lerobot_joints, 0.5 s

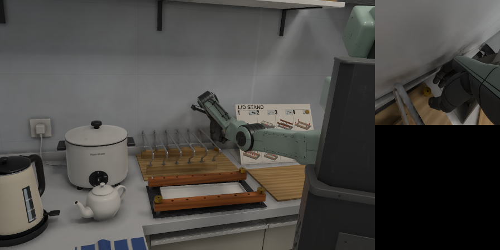R joints -43 69 39 -36 -97 68, 727 441 72, -1 -1 -100, 83 -55 -1, 37, tips 19 28 149, 30 84 150, 9 84 150, -13 48 80. Torso joints 425. Base. Camera -761 240 619, 93 23 -30, 25 -97 5
{"j1.pos": -42.7, "j2.pos": 69.4, "j3.pos": 38.5, "j4.pos": -36.0, "j5.pos": -97.2, "j6.pos": 67.8, "grip.pos": 32, "thumb_x.pos": 18.9, "thumb_y.pos": 27.8, "thumb_z.pos": 149.1, "index_x.pos": 30.3, "index_y.pos": 83.9, "index_z.pos": 149.8, "middle_x.pos": 8.6, "middle_y.pos": 83.9, "middle_z.pos": 149.8, "ring_x.pos": -13.4, "ring_y.pos": 48.5, "ring_z.pos": 79.7, "t1.pos": 425.5, "forward.pos": 0.0, "left.pos": 0.0, "turn_left.pos": 0.0}

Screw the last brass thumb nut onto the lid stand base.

{"j1.pos": -42.9, "j2.pos": 69.0, "j3.pos": 38.9, "j4.pos": -36.2, "j5.pos": -96.6, "j6.pos": 68.7, "grip.pos": 32, "thumb_x.pos": 18.9, "thumb_y.pos": 28.0, "thumb_z.pos": 149.1, "index_x.pos": 30.3, "index_y.pos": 84.3, "index_z.pos": 149.8, "middle_x.pos": 8.7, "middle_y.pos": 83.8, "middle_z.pos": 149.8, "ring_x.pos": -13.4, "ring_y.pos": 48.4, "ring_z.pos": 79.1, "t1.pos": 425.5, "forward.pos": 0.0, "left.pos": 0.0, "turn_left.pos": 0.0}
